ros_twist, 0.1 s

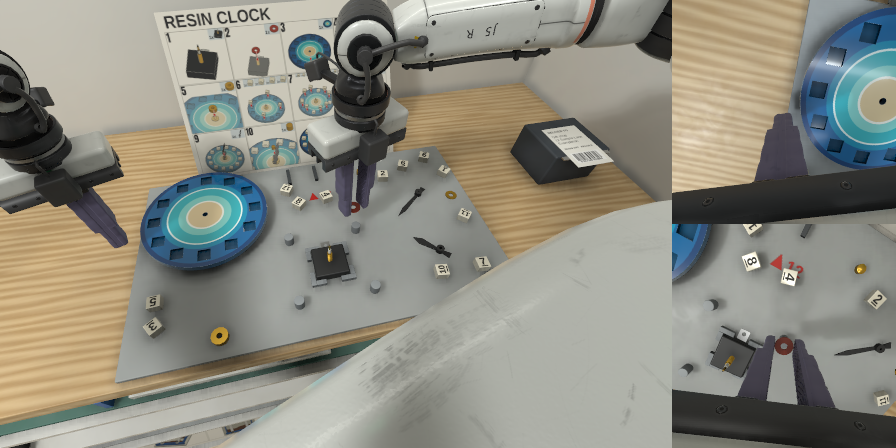R 423 -255 76, 1 0 -100, 0 -100 0, 24. L 572 97 62, 0 0 -100, -1 -100 0, 0. Base. Head -32 52. Camera 134 -40 480, 52 -32 -79, -53 -85 0

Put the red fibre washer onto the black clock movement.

right_twist: {linear: {x: -0.121, y: 0.199, z: 0.054}, angular: {x: 0.00, y: 0.00, z: 0.00}}
right_gripper: {position: 0.017}
left_twist: {linear: {x: -0.001, y: -0.008, z: -0.003}, angular: {x: -0.05, y: -0.01, z: 0.04}}
left_gripper: {position: 0.000}
cmd_vel: {linear: {x: 0.000, y: 0.000}, angular: {z: 0.00}}
head: {pan: 0.00, tilt: 0.00}
